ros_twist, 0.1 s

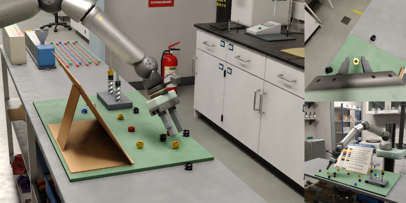R 706 -348 73, 30 -44 -85, -82 -57 0, 35. Base. Camera 97 -1694 661, 35 88 -32, 93 -36 1

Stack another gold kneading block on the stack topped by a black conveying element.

twist: {linear: {x: -0.007, y: 0.002, z: -0.051}, angular: {x: 0.00, y: 0.00, z: 0.00}}
gripper: {position: 0.035}
cmd_vel: {linear: {x: 0.000, y: 0.000}, angular: {z: 0.00}}
